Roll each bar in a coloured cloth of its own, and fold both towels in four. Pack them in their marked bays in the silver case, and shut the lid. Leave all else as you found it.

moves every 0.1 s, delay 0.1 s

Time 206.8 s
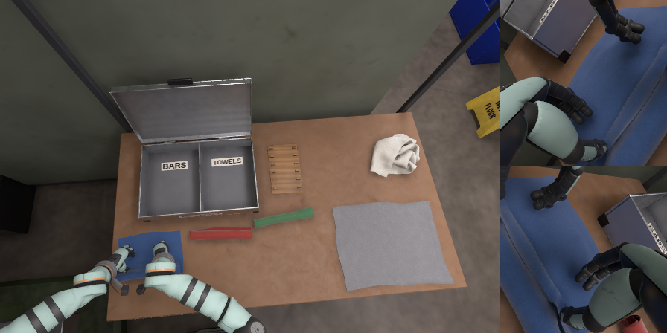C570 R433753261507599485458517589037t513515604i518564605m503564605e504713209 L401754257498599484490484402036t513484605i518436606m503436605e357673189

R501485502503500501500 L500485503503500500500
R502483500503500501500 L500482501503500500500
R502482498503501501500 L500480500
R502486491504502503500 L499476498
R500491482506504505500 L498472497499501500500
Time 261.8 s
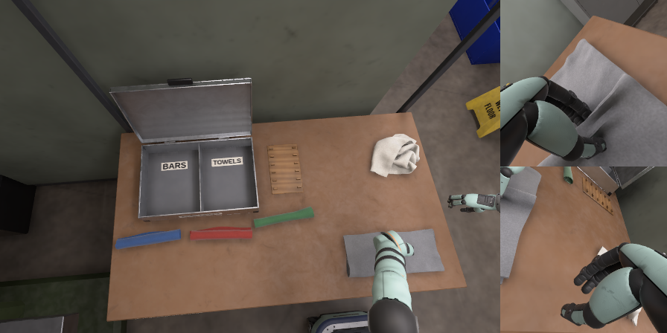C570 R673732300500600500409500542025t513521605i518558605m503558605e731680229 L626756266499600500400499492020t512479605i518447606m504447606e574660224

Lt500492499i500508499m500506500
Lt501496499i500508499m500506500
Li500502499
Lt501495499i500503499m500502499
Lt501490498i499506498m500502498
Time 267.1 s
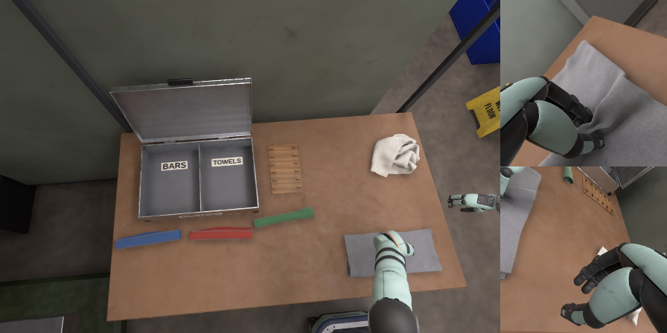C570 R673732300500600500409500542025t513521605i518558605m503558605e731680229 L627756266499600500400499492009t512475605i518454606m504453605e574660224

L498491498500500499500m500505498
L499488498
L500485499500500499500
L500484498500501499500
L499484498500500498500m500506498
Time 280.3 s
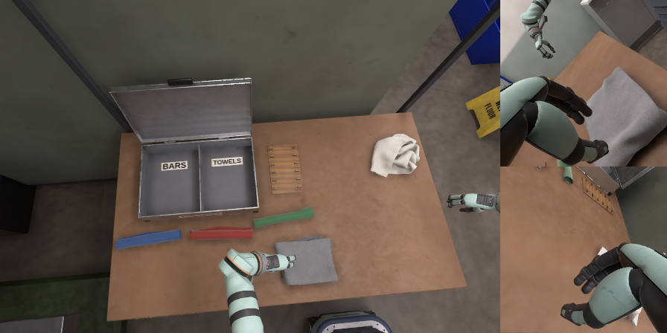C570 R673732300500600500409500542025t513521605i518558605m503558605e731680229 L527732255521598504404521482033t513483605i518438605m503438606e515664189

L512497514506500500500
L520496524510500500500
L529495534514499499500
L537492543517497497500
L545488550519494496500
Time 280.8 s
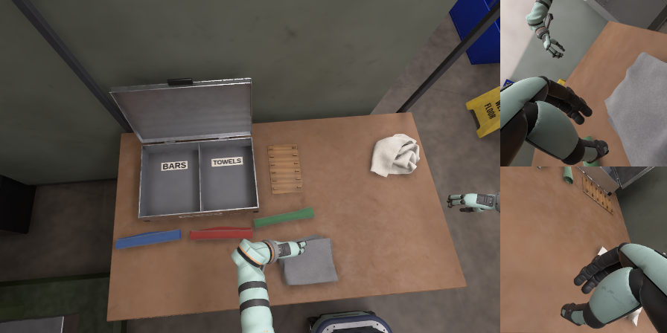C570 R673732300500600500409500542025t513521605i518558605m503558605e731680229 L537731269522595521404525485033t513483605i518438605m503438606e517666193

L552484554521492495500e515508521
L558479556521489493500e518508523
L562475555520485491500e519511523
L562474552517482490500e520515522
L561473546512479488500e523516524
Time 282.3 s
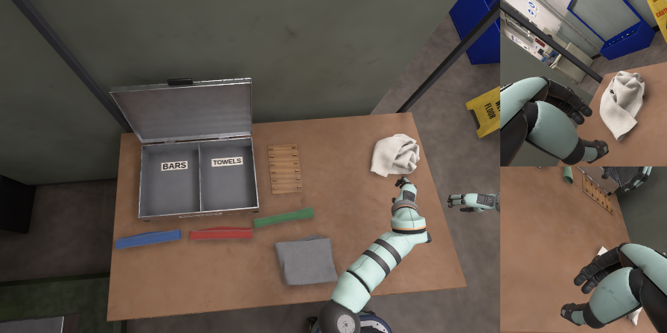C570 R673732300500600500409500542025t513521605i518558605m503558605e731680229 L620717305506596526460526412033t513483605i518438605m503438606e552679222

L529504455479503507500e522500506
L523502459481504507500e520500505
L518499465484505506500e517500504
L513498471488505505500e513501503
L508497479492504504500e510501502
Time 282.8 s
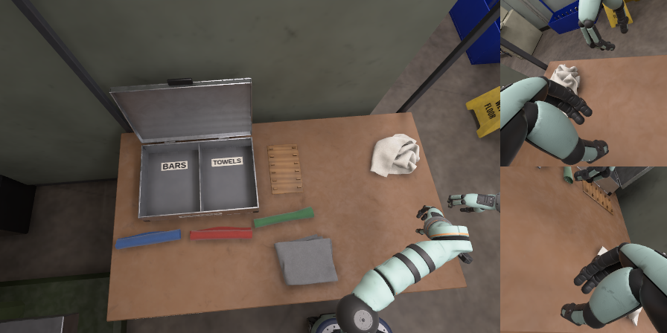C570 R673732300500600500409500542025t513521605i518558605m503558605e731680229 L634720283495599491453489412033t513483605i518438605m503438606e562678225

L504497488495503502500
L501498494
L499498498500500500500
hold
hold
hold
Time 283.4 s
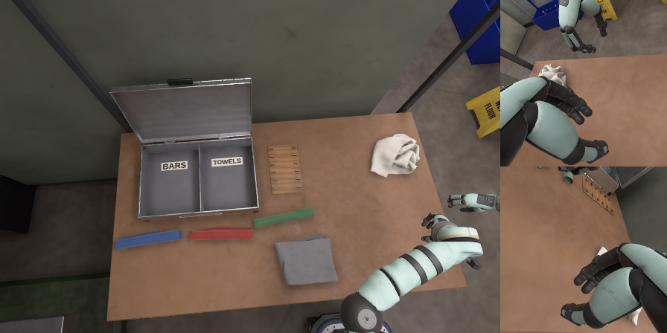C570 R673732300500600500409500542025t513521605i518558605m503558605e731680229 L635719278491598485451483415033t513483605i518438605m503438606e565678225

hold
L498499498
L497499499
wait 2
L499499498
hold
Rt500496500i500503500m500504500 Lt500505500i500496500m500496500
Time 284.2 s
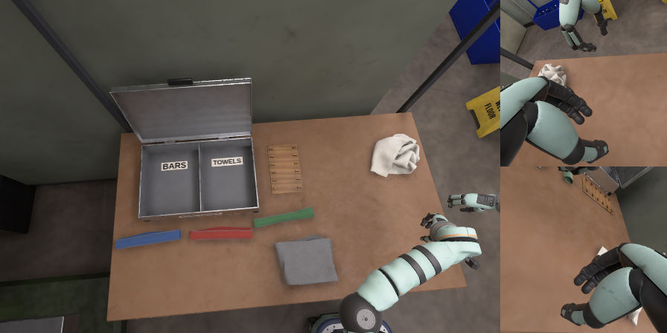C570 R673732300500600500409500542025t513521605i518558605m503558605e731680229 L635720278491598485451483415033t513483605i518438605m503438606e564678225

R500497499500502499500t500491500i500509500m500510500 Lt500506500i500494500m500494500
R502497499499504499500t500490500i500510500m500510500
R503496498498507498500i500507500
R504495497498511498500 Lt500502500
R505493497498514498500
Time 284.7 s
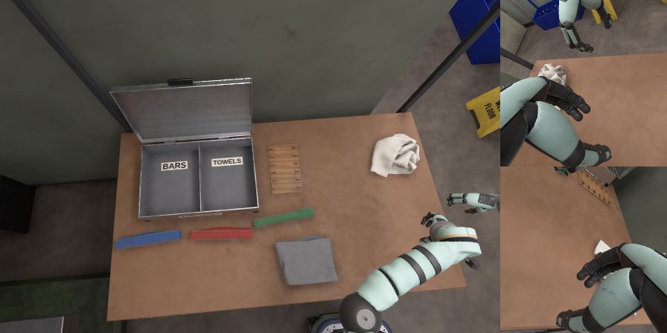C570 R675731300502600498413502550044t513511605i518567605m503568605e731679228 L635720278491598485451483415044t513489605i518433605m503432606e564678225

R507493498497515497500
R507493498497515497500
R507493498497516497500e499484498
R507493498497516497500
R507493497497516497500
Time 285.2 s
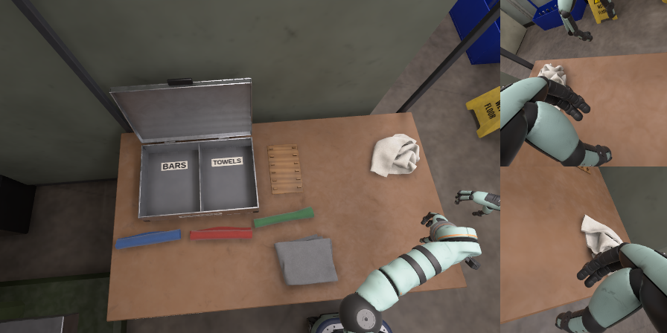C570 R679728299505600491432510573045t513511605i518568605m503568605e733671226 L635719278491598485451483415045t513489605i518432605m503432606e564678225

R507494497497516497500
R507493498497515497500
R507493498497515497500 L499498499
R507493498497515497500
R506494498498513497500
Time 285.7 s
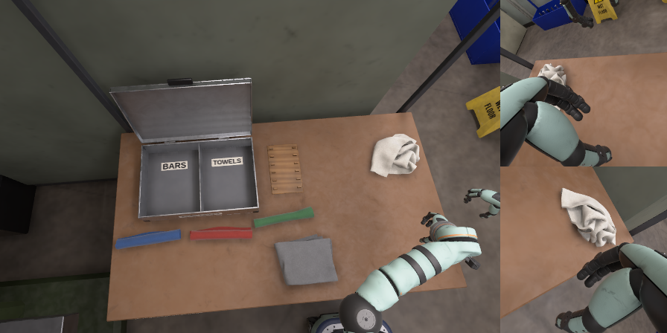C570 R684726298506598484458518589045t513511605i518568605m503568605e733664225 L635719278491598485451483415045t513489605i518432605m503432606e564678225

R503495498498510498500
R502496498499506499500
R501497498500503499500
hold
hold
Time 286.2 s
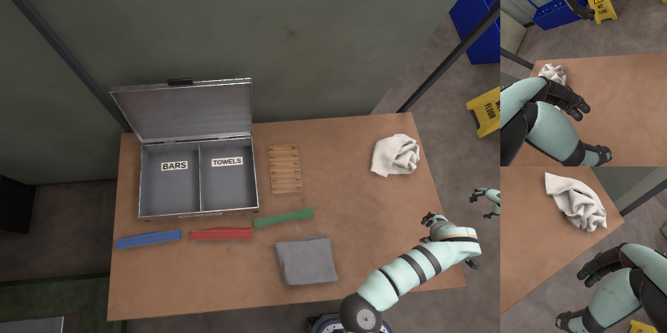C570 R686724298506598481471520593045t513511605i518568605m503568605e732661225 L635719278491598485451483415045t513489605i518432605m503432606e564678225

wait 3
R498498498
hold
hold
R499498499500501500500
B505503500
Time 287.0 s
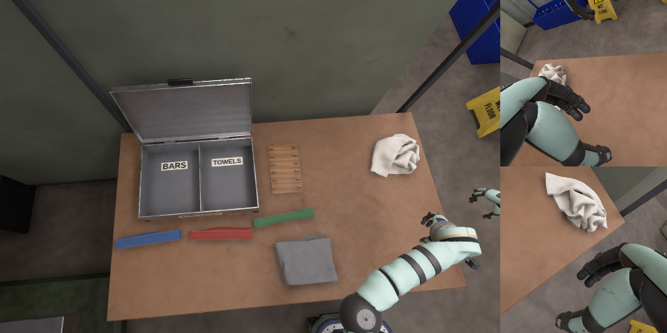C570 R685724298506598480471520593045t513511605i518568605m503568605e732661225 L635719278491598485451483415045t513489605i518432605m503432606e564678225

B515510500
B527517500
B537524501
B544529501
B548531500
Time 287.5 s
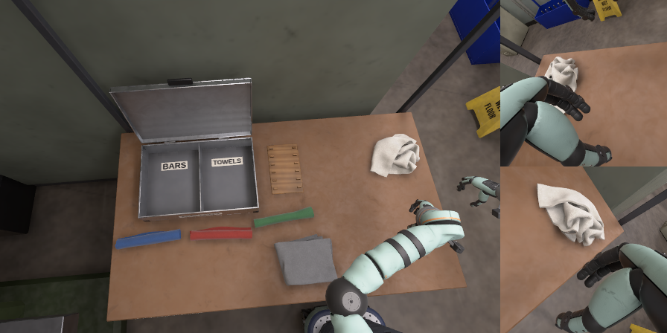C570 R675724310506598480471520594045t513511605i518568605m503568605e723662236 L625719291491598485451483414045t513489605i518432605m503432606e556678235

B547530500
B543527501
B536523501
B525516500
B513508500
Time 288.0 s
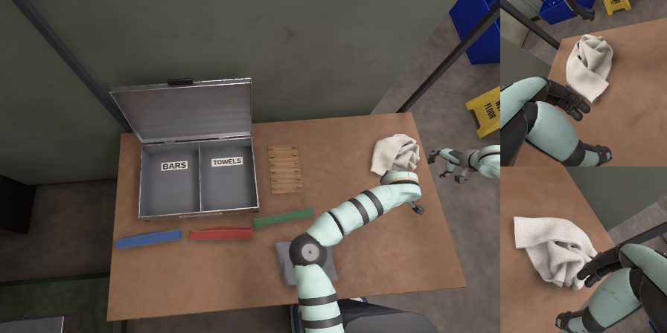C570 R658725333506598480471521593045t513511605i518568605m503568605e706661258 L607720313492598485451483414045t513489605i518432605m503432606e538678258

hold
hold
hold
hold
hold
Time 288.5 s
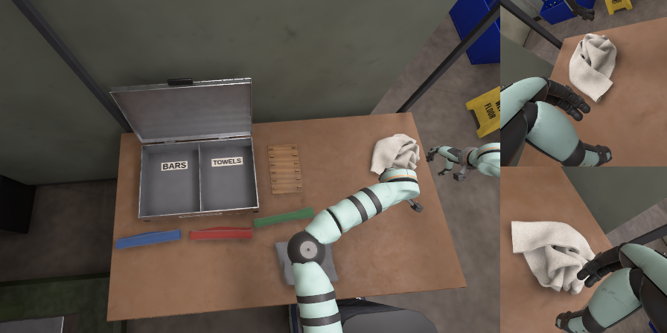C570 R657724333506598481471520594045t513511605i518568605m503568605e704661261 L607719313491599485451483414045t513489605i518432605m503432606e536678261

hold
hold
hold
hold
Lt500499500i500501500m500501500
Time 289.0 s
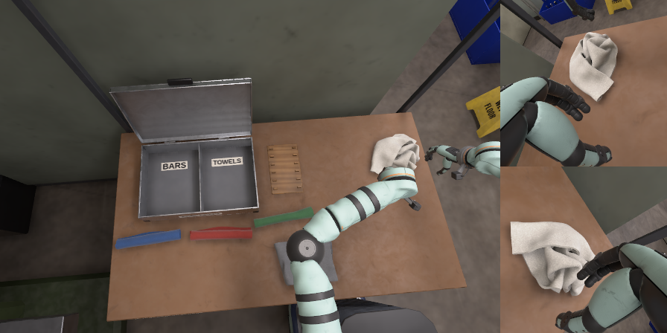C570 R657724334506598480471521593045t513511605i518568605m503568605e703661261 L606719314491598485451483414045t513489605i518432605m503432606e536678261

R500498498500500501500t500494500i500506500m500505500 L500500500501499499500t500498500i500502500m500503500
R503497497500499502500t500492500i500508500m500508500 L502502501503498499500t500491499i500506500m500504499
R507495494500499505500t500493500m500507500 L505505502506496499500t500498500i500502500m500503500
R510493491499498507500 L508508503508494498500t500495500i500503500m500502500
R513492489499497509500 L511510504510492497500t501485497i500510498m500507499
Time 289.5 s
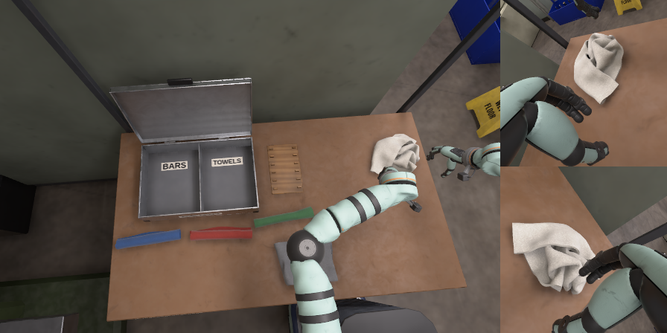C570 R659723332501598480469519593059t513504605i518575606m503575605e707662260 L608722316494599491455489411036t513485604i518436605m503435605e536679261

R515491489499498510500 L512512505511491497500t500497500i500503500m500502500
R515491489499498510500 L513513505512491497500t500502500i500499500
R515492489499497511500 L513513506512491496500
R515492489499497511500 L513513505512491496500
R515491489499497510500 L512513505512490497500
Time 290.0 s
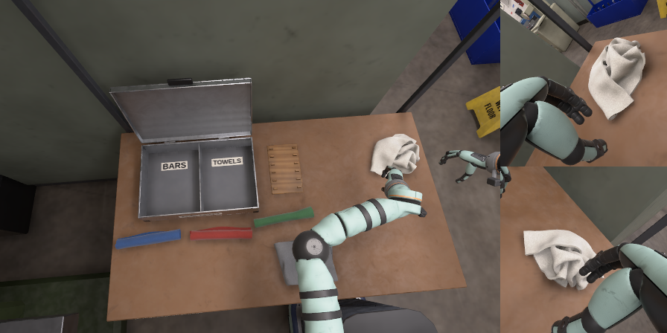C570 R667719327483596478461514591060t513503605i518576605m503576605e717664252 L616729320499599511471511405032t513482604i518438605m503438605e540685261

R514491488499497510500 L513513506512490497500
R514492488499497511500 L513513506513491497500
R515492489499497511500 L512513505513491496500
R514492489499498510500 L512514505512491496500
R512492490499498510500 L511514506511491497500
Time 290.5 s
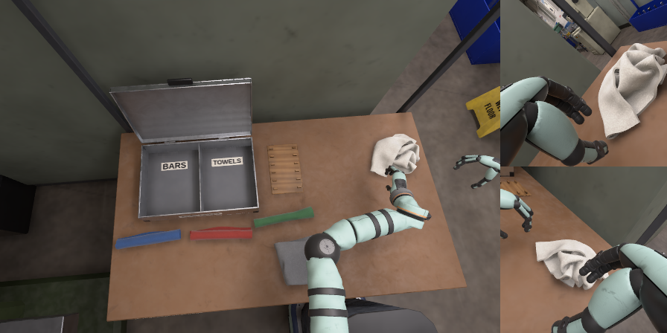C570 R675715321466591476454506588060t513503605i518576605m503576605e726667244 L624737325502594534490534406033t513483604i518437605m503438605e549694261

R511493491499498509500 L509515506510492498500
R508495493498498507500 L507516506508494499500
R506496494499499504500 L505516507506495500500
R504496494499499503500e503507498 L504517507505496500500e522508494
R504496494499499504500e501509500 L503516507505496500500
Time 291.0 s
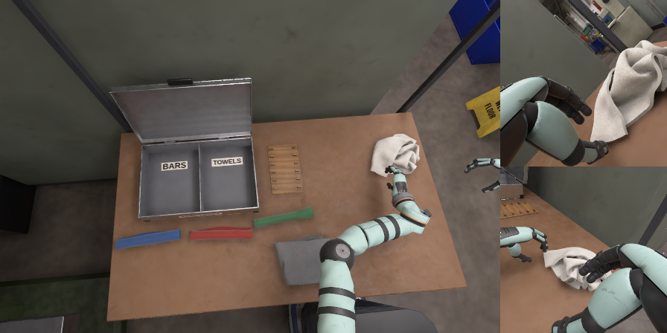C570 R681713318455585473451502587060t513503605i518576605m503576605e729669239 L629747330499588547503547412033t513483604i518437605m503438605e561702258

R504496496499500504500e501507499 L503514506504496500500
R503497496e501507499 L502512504503497500500
R501498497500499501500 L501508503503498500500
R500497498500499501500 L500504502
R499497498500500501500
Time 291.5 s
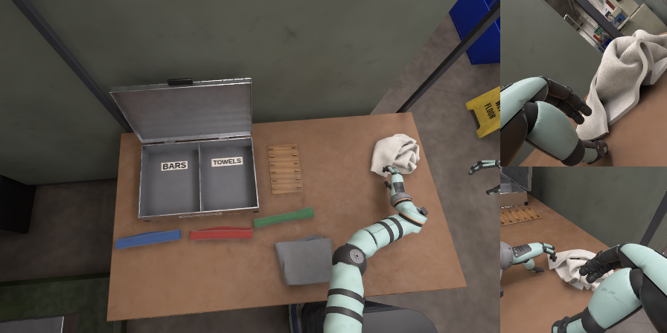C570 R682712316451582471450500586060t513503605i518576605m503576605e731672238 L630753333496585552507553415033t513483604i518437605m503438605e570707255

hold
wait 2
L499499499
hold
L499499501t500501501
L498499503
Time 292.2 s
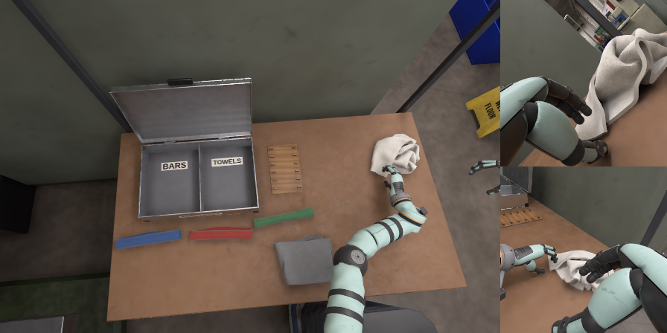C570 R682712316450582471450500586060t513503605i518576605m503576605e731672237 L630754333496585553507553416033t513483604i518437605m503438605e571707255

L498500503t500502501
L498500504
L498500505
L498500506t499503500
L498500506t499504500
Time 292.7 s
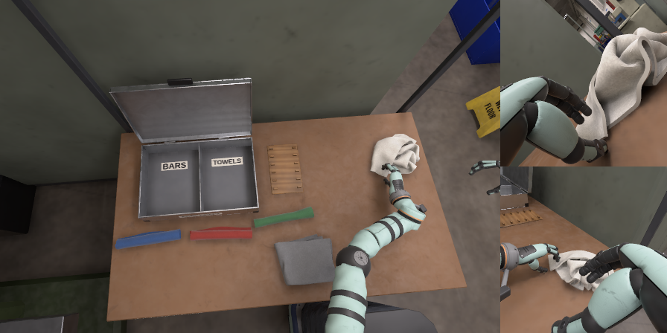C570 R682712316450582471450500586060t513503605i518576605m503576605e731672237 L630754336496585553507553415032t513482605i518437605m503438605e573706254

L498500505
L498500504t500505500
L498500504
hold
L498500501
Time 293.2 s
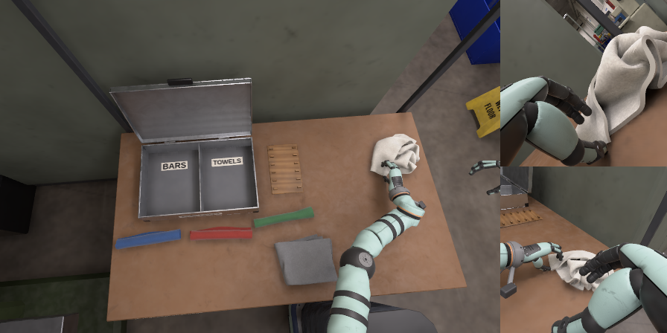C570 R682712316450582471450500586060t513503605i518576605m503576605e731672238 L630754339496585552507553415033t513484604i518437605m503438605e576706253

Lt500504501
hold
hold
L498501500500499500500
L498501500498499500500
L498502500496500500500t500503501
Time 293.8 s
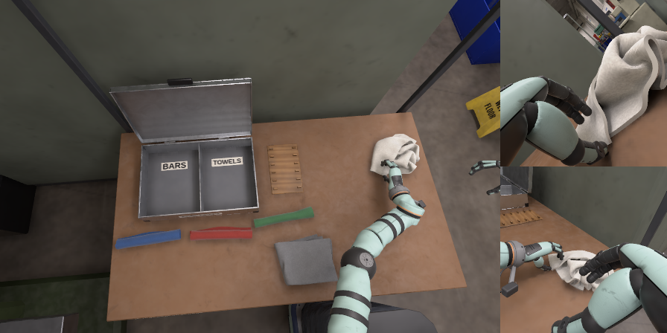C570 R682712316450582471450500586060t513503605i518576605m503576605e731672238 L630754339496585552507553415034t513484604i518437605m503438605e576706253

L498502500494500499500
L498502501492500499500
L498502501490500499500
L498503500490500499500
L499502500490500499500t499506500
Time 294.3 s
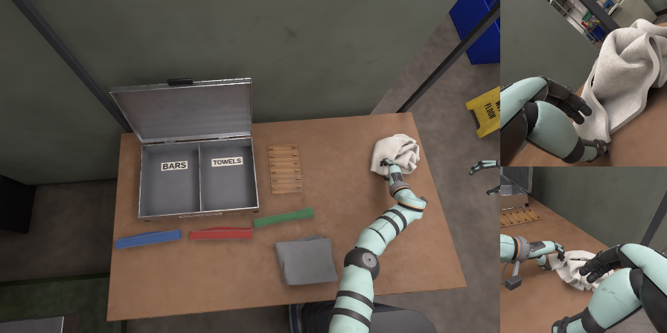C570 R682712316450582471450500586060t513503605i518576605m503576605e731672238 L630755339496592540508540409032t513482605i518437605m503438605e578704253

L499502500491500499500t499507500e520494492
L498502499493500499500t500508500
L498501498496500500500
R499499499 Lt500509501
hold
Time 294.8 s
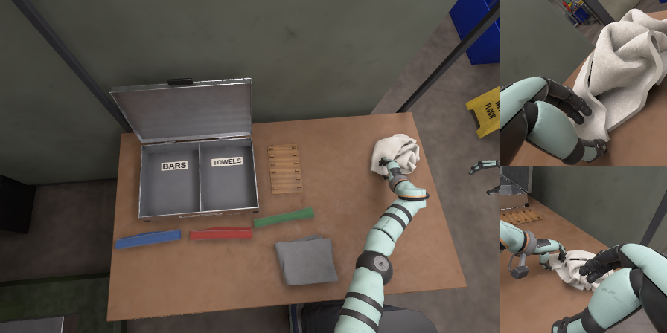C570 R682712316450582471450500586060t513503605i518576605m503576605e731672238 L630756340498597526509526404031t513481604i518437605m503438605e585701251

Lt500510501
hold
Lt499511501
Lt500504501i500502500m500503500
Lt500498501i500504501m500505500
Lt500497500i500504500m500505500
L498501497t500496500i500505500m500505500
Lt500495500i500506500m500505500
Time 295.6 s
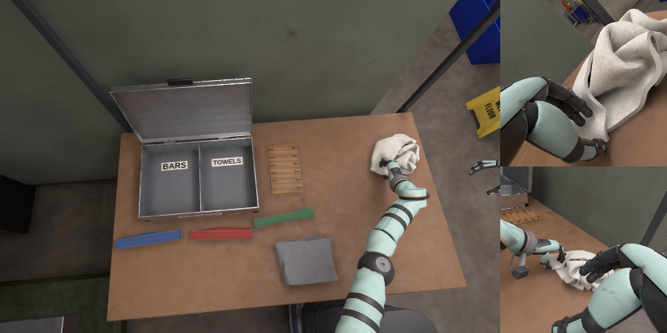C570 R682712316450582471450500586060t513503605i518576605m503576605e731672237 L630756340497597526509526404027t512480605i518440606m503442605e585701250

Lm500505500
Lt500496500i500505500m500505500
Lt500496500i500506500m500506500
Lt500496500i500506500m500506500
Lt500496500i500506500m500506500
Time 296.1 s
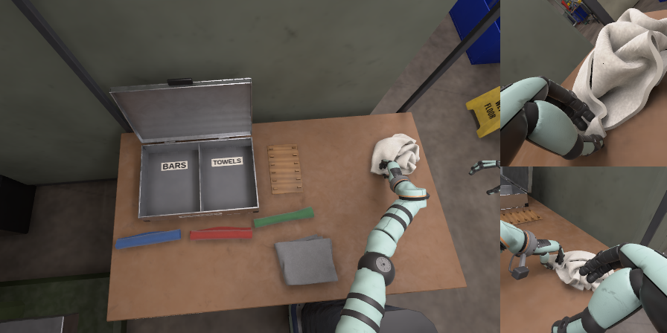C570 R682712316450582471450500586060t513503605i518576605m503576605e731672238 L630756340498597526509526404015t512475604i518447606m503448606e586701250

Lt500495500i500507499m500506499
Lt500495500i500507499m500507499
Lt500494500i500507499m500507499
Lt500493499i500507499m501507499
Lt501497499i500507499
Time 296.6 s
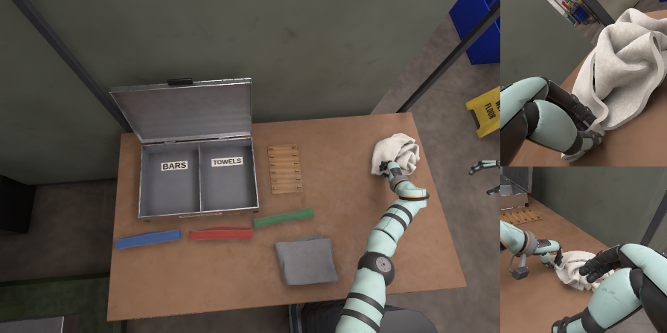C570 R682712316450582471450500586060t513503605i518576605m503576605e731672237 L630756340497597526509526404006t512472605i518454606m503455606e586701250

Li499507498m501502499
Lt501492498i499504498m500504498
Lt501487497i499505498m500505497
Lt502484495i499507497m500506497
hold
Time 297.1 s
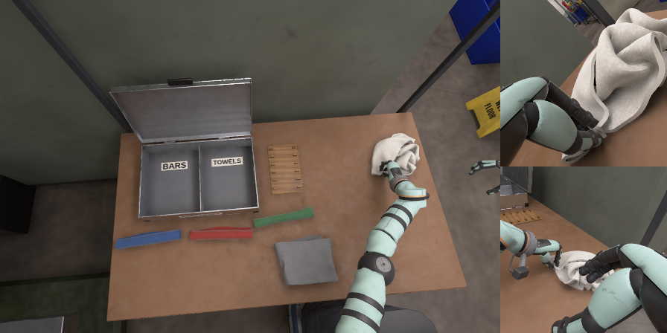C570 R682712316450582471450500586060t513503605i518576605m503576605e731672237 L630756340497597526509526404003t512472605i518458605m503456606e586701250

hold
L498500496
hold
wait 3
L498501496
hold
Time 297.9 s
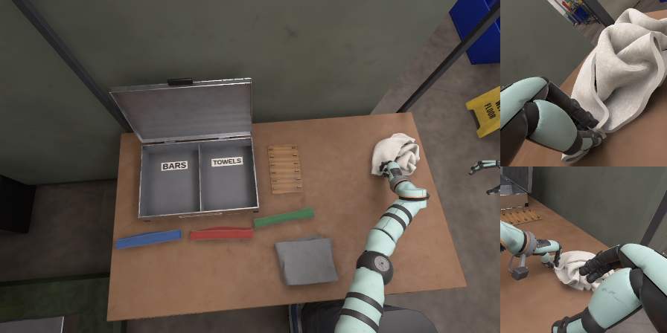C570 R682712316450582471450500586060t513503605i518576605m503576605e731672237 L630756340497597526509526404002t512472605i518458605m503456606e585701251

Lt502485496
hold
hold
L498501496
Lm501506497
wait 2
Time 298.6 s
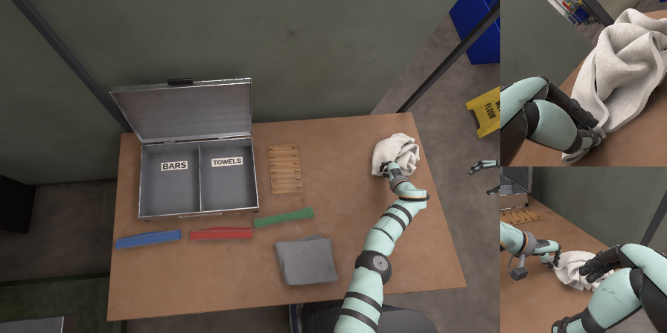C570 R682712316450582471450500586060t513503605i518576605m503576605e731672237 L630756339497596526509526404002t512472605i518458605m504456606e584701251

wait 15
L498499497t503477492i498512495m500509496
L498497496t505467484i497519490m501513493
L498494496501500500500t506463481i498522488m501514492
L497489496502500500500t506463480m502514492e489493507
L496484495502500500500e485489509
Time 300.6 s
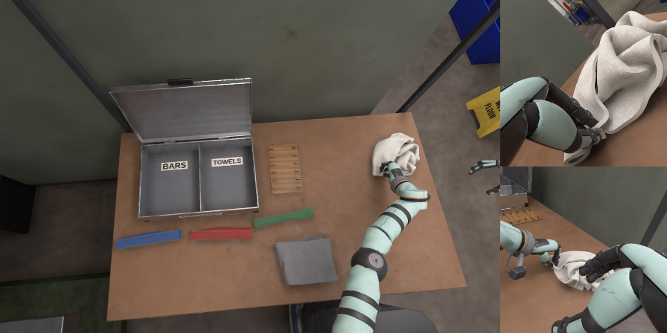C570 R682712316450582471450500586060t513503605i518576605m503576605e731672237 L630754339497596527509527404000t512470605i518457606m502458606e581701252

L494480494502500500500e482488510
L494478493503500500500e481489509
L493478493504500500500e482490508
L492477494504500500500
L491476494504500500500
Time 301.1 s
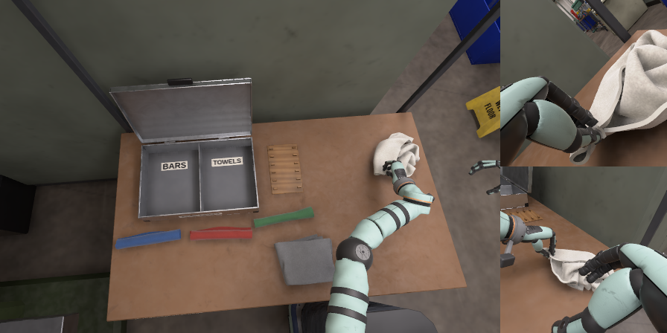C570 R682712316450582471450500586060t513503605i518576605m503576605e731672237 L627744336497594533509533406000t512470605i518457606m503458606e570695258

L492479494504500500500
L493482495503500501500
L495486496502500501500
L497491497
hold
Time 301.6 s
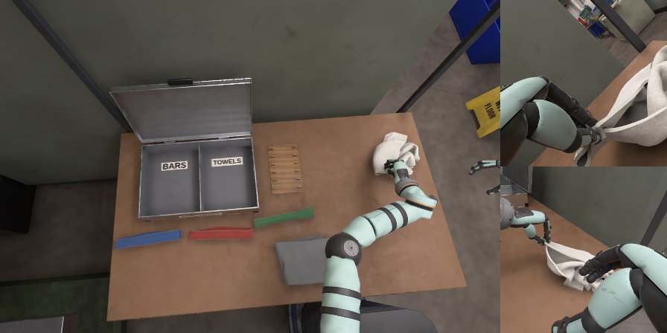C570 R682712316450582471450500586060t513503605i518576605m503576605e731672237 L624735335496592538508538408000t512470605i518457606m503458606e562690261

hold
L499498498
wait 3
L498495499501500500500
L498489498501501500500
L497481497502502500500
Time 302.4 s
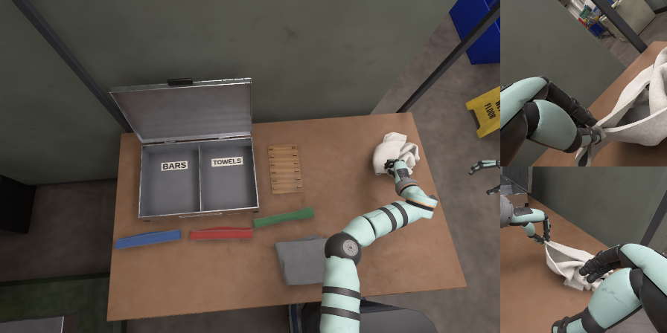C570 R682712316450582471450500586060t513503605i518576605m503576605e731672237 L624734335496592539508539408000t512470605i518457606m503458606e561690261

L496473497502503500500e491485502
L495466497502504500500e489480502
L495460497503504500500e488480502
L495459496503504500500e488481501
L495458496503504500500e488480500
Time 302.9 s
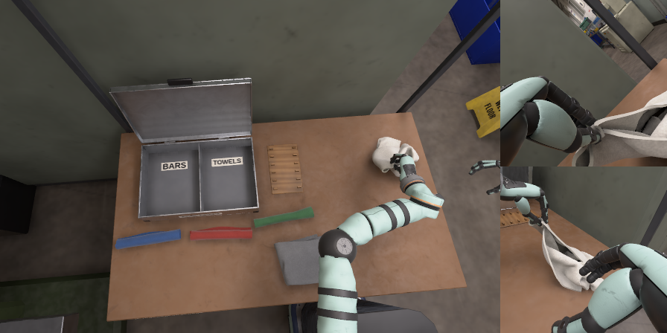C570 R682712316450582471450500586060t513503605i518576605m503576605e731672237 L622718334499590543503543410000t512469605i517456606m503458606e555681262

L495457497504504500500e489479499
L495458496504504500500e490482499
L495458496503504500500e491481498
L494458496503504500500e491479497
L494458495503504499500
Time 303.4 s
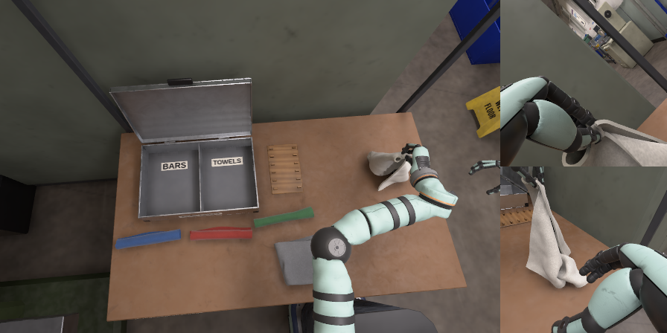C570 R682712316450582471450500586060t513503605i518576605m503576605e731672237 L620696333502587548496549413000t512469605i517456606m503458606e548670262

L494459495503503499500
L494458495504503500500t505465481
L494458495504503500500
L494459495503504499500
L494459495503504499500e495483495
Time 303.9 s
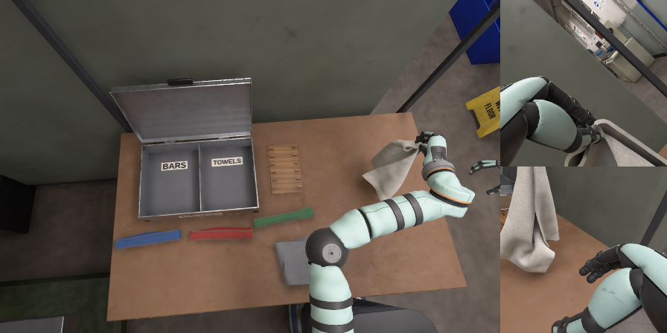C570 R682712316450582471450500586060t513503605i518576605m503576605e731672237 L618673331506584554490554416000t512469605i517456606m503458606e543660259

L495464495503503500500e496484494
L496470495503502500500e498487495
L496478497502501499500
L497487498501501500500
L498493498501501500500
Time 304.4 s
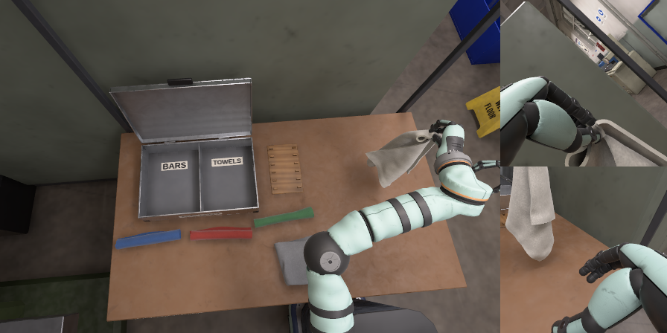C570 R682712316450582471450500586060t513503605i518576605m503576605e731672237 L616656329509582557486558420000t512469605i517456606m503458606e541652257

hold
hold
hold
hold
hold
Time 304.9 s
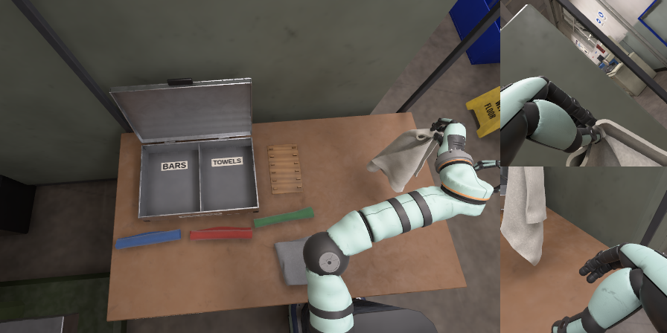C570 R682712316450582471450500586060t513503605i518576605m503576605e731672237 L615654329510581558486558420000t512469605i517456606m503458606e541651256

hold
hold
hold
hold
hold
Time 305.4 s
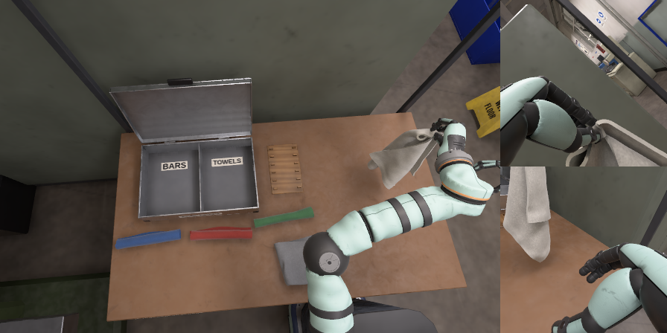C570 R682712316450582471450500586060t513503605i518576605m503576605e731672237 L616655329510581558486558420000t512469605i517456606m503458606e541651256

hold
hold
hold
hold
hold
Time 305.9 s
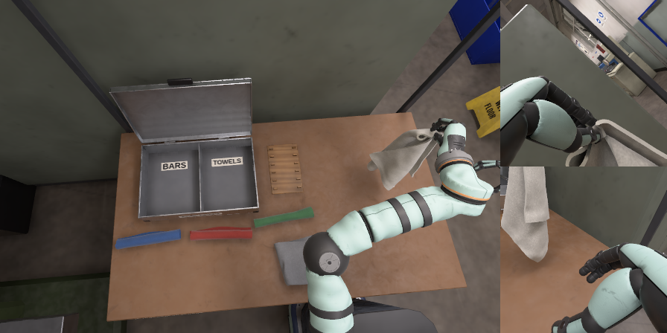C570 R682712316450582471450500586060t513503605i518576605m503576605e731672237 L616655329510581558486558420000t512469605i517456606m503458606e541651256

hold
hold
hold
hold
hold
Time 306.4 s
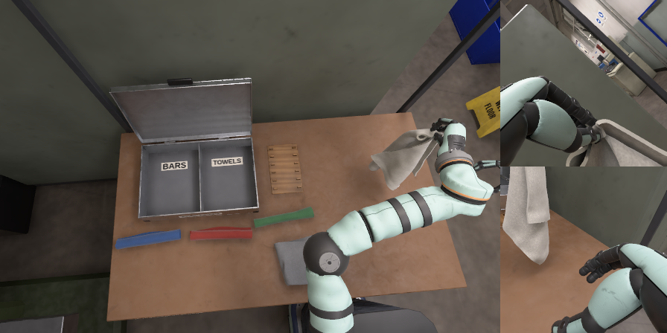C570 R682712316450582471450500586060t513503605i518576605m503576605e731672237 L616655329510581558486558420000t512469605i517456606m503458606e541651256

hold
hold
hold
hold
hold
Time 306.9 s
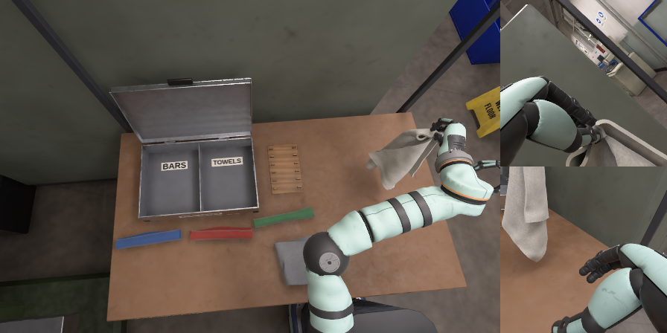C570 R682712316450582471450500586060t513503605i518576605m503576605e731672237 L616655329510581558486558420000t512469605i517456606m503458606e541651256

hold
hold
hold
hold
hold
